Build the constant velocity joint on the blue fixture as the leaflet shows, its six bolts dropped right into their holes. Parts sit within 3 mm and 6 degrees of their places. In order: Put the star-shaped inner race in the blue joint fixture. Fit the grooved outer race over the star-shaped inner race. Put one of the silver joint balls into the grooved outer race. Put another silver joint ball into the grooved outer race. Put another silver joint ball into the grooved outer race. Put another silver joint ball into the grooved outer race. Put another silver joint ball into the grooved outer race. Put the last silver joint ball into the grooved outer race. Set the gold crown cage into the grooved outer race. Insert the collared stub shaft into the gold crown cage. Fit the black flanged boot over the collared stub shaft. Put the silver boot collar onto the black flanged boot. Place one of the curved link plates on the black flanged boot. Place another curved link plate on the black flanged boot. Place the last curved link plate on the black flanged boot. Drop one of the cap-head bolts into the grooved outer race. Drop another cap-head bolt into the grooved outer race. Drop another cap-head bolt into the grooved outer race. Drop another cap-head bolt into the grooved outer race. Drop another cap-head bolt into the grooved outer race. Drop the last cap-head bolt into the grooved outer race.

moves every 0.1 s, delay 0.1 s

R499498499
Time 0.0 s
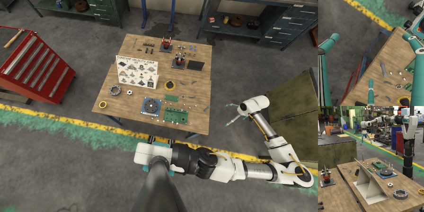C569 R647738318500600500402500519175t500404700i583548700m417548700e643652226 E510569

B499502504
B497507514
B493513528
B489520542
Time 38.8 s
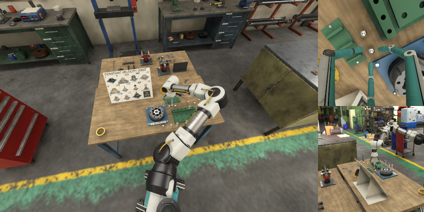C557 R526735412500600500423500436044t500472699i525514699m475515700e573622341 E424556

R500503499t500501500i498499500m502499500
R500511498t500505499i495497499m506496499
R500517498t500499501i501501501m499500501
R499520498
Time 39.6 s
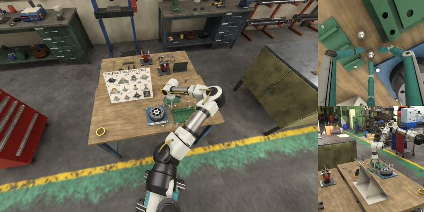C557 R526742412500600500423500436040t500474700i522513700m477513700e572624344 E424556

Rt500506500i495497500m506497500
Rt500512500i490494500m511494500
R500499499t500504499i495497499m505497499
Rt500509497i488493496m511493496
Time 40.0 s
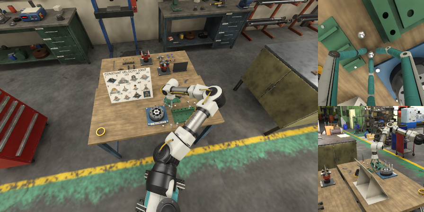C557 R526743412500600500423500436022t500483700i515509700m485509700e572624344 E424556

Rt500501500i499499500m501499500
Rt500506499i494496498m507496498
Rt500512497i487492495m514492495
Rt500516494i482489492m519489492
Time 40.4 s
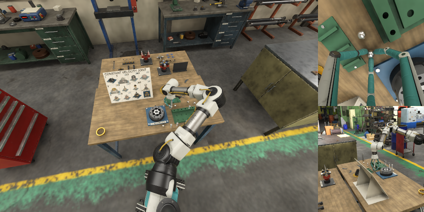C557 R526743412500600500423500436017t500484699i513508699m488508699e572624344 E424556

Rt500515495m518489493
Rt500514495
hold
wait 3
R500490498
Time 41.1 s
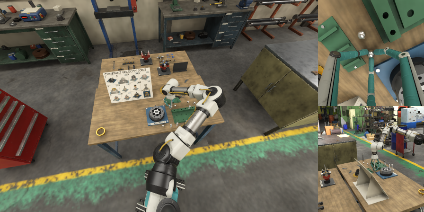C557 R526743412500600500423500436016t500485698i512508698m488508699e572624344 E424556

R499480498e503501498
R495465495e505496493
R490455491
R480453483
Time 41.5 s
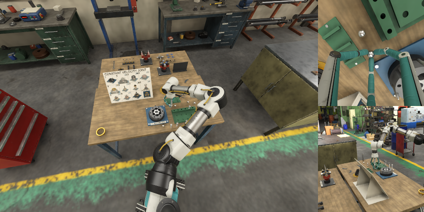C557 R525734411500600500423500436016t500485698i512508698m488508699e573622341 E424556

R470457475
R461469468
R455482464
R454493464
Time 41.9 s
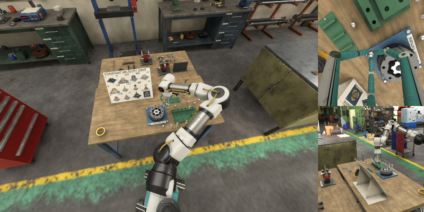C557 R514723403500600501423500436016t500485698i512508698m488508699e573618338 E424556

R457501466
R469508475
R480512483
R490510491
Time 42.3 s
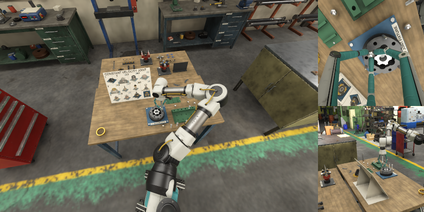C557 R503725394500600500423500436016t500485698i512508698m488508699e571617341 E424556

hold
hold
hold
Rt500513496i482490493
R500499499
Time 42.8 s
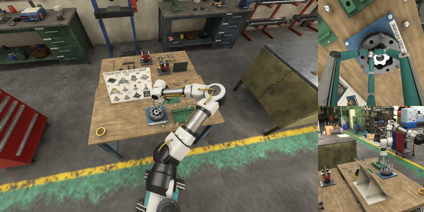C557 R501727393500600500423500436016t500485698i512508698m488508699e570617342 E424556

R500500499
R501501499500499500500
R501502499
R501503499
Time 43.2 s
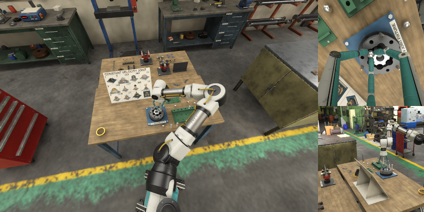C557 R501727393500600500423500436016t500485699i512508698m488508699e570618342 E424556

R500503499
R500503498
R500502498
R500499499
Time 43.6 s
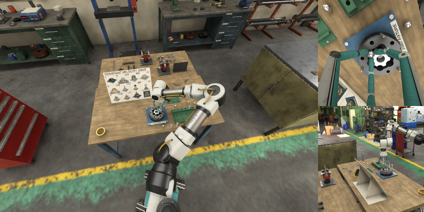C557 R502728393500600500423500436016t500485699i512508698m488508699e570618342 E424556

hold
R500499499
hold
hold
hold
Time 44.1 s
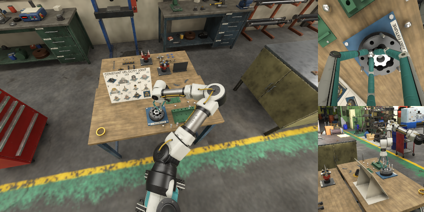C557 R502728393500600500423500436016t500485699i512508698m488508699e570618342 E424556

Rt500512496i484491494m516490493
Rt500505498i493496497m507495497
Rt500499500i501500500m500500501
Rt500499500i501501500m499501500
Rt500499500i501501500m498501500
Rt500499500i501501500m498501500
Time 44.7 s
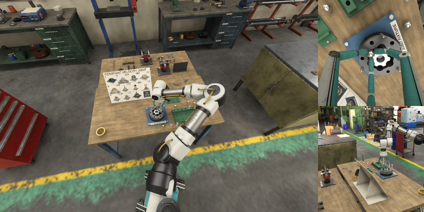C556 R502728393500600500423500436020t500483699i514509699m487508699e570618342 E424556

Rt500497500i503502500m496502500
Rt500494500i506503500m493504500
Rt500495501i505503501m492504501
Rt500496501i504502501m493503501
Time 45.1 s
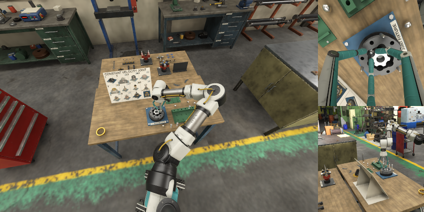C557 R502728393500600500423500436030t500478699i518511699m482511699e570618342 E424556

hold
Rt500497500i501500500m500500501
Rt500497501m502499500
hold
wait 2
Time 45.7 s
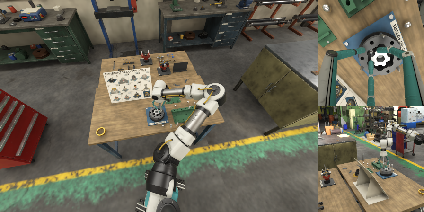C556 R502728393500600500423500436035t500476700i520512699m479512700e570618343 E424556

R505494501500503500500
R513490505500506500500t500495500i502501500m498501500
R526489512500513500500t500496500
R539492519500519500500t500499500i502501500
R550497524500525500500t500502500
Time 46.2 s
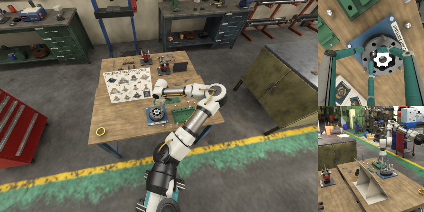C557 R507726396500600500418500442041t500472700i522513699m477513700e572616339 E424556

R556500528500527500500
R559503529500529500500
R559505529500529500500
R555511527501529499500
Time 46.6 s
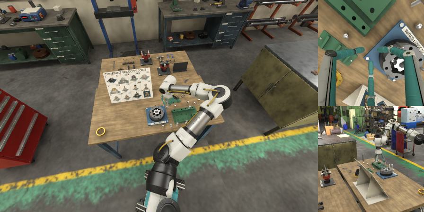C557 R524726405500600499405500469040t500474700i523513699m477513700e575615336 E424556

R549517524501526499500
R535522516501520499500
R522523510500513499500
R510516504
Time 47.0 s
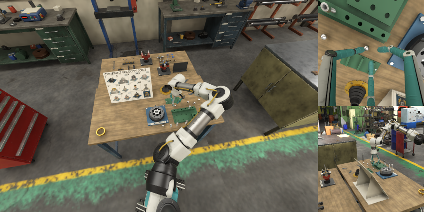C557 R539732412500600500400500496040t500474700i523513699m477513700e575617337 E424556

R504508501
R501502499501501500500
hold
hold
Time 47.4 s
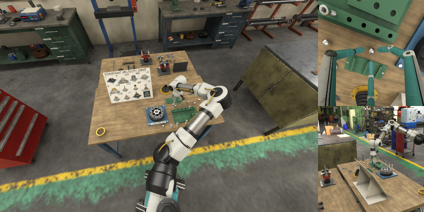C557 R541735413500600500400500500040t500474700i523513699m477513700e574618337 E424556

hold
R499507499
R498515499
R498520499
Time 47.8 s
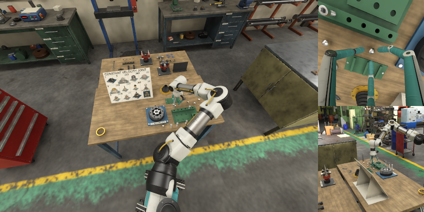C557 R541737413500600500400500500040t500474700i523513699m477513700e574618338 E424556

R498520499
R499513499
hold
hold
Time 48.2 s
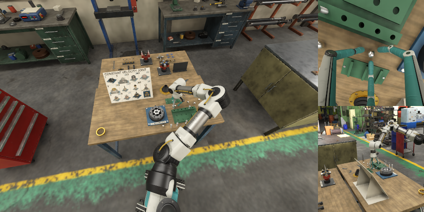C557 R540743413500600500400500500040t500474700i523513699m477513700e573620340 E424556

Rt500504500i498499500m503499500
Rt500509500i493496500m508496500
Rt500511500i490494500m510494500
Rt500505499i495497499m505497499
